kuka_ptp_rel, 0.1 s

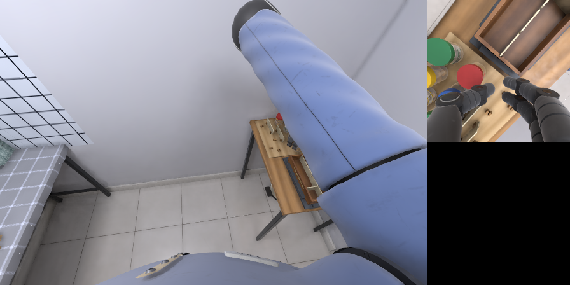R joints 95 -15 125 96 57 4 56, 720 -458 105, -4 0 -100, -69 72 3, 13, tips 0 -18 176, 15 17 178, -15 17 178. Torso joints 872. Base. Camera 134 -6 880, 61 -1 -79, -2 -100 0

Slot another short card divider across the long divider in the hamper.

PTP_REL {A1 0.28, A2 0.12, A3 0.77, A4 -2.01, A5 -0.65, A6 1.49, A7 5.37}
GRIP(13.5)
